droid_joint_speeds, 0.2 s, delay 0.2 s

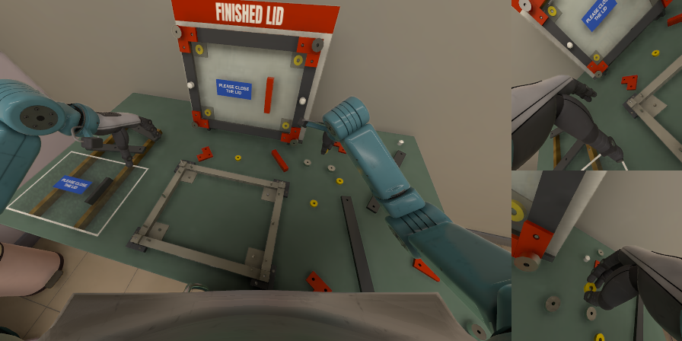R joints 45 23 -32 108 4 -109 62, 550 -236 74, 1 1 -100, 81 -59 0, 14, tips 15 31 124, 24 60 126, 6 60 125. L joints 35 56 -11 120 58 -83 16, 492 319 141, 0 0 -100, -95 30 0, 96, tips 15 12 123, 21 -106 124, 4 -106 125. Torso joints 257. Base. Head 0 55. Camera 160 0 501, 57 0 -82, 0 -100 0

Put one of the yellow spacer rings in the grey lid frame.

[-0.06, 0.21, -0.04, 0.29, 0.41, 0.23, -0.32, 1.00, 0.000, 0.000, 0.000, 0.000, 0.000, 0.000, 0.000, 0.000, 0.000, 0.00, 0.00, 0.01, 0.00, 0.00, 0.00, 0.00, 0.00, 0.000, 0.000, 0.000, 0.000, 0.000, 0.000, 0.000, 0.000, 0.000, -0.001, 0.000, 0.000, 0.00, 0.00, 0.00]
